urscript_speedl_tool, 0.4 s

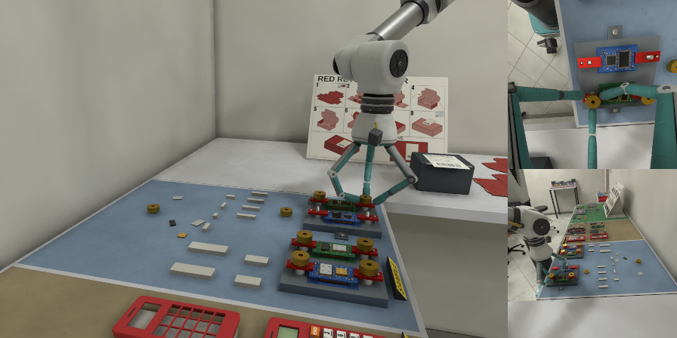R 233 286 641, 0 100 0, -67 1 74, 30, tips 0 -22 168, 18 10 167, -18 11 167. Base. Camera 298, 0 30 95, 100 -2 0

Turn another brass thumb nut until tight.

speedl(in_tool([0.000, 0.002, 0.000, -0.01, 0.01, -1.76]), a=5)
rq_move(216)
set_thumb([0.000, 0.010, -0.004])
set_index([-0.008, -0.004, -0.004])
set_middle([0.008, -0.005, -0.004])
set_base([0.000, 0.000, 0.000])
